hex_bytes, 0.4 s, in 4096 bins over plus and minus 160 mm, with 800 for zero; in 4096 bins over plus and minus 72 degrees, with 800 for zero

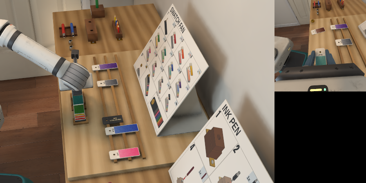R -217 922 1219, -13 69 71, 98 0 18, 35. Camera 1003, 0 61 79, 100 0 0

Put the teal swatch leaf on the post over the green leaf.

809804811800800800C65
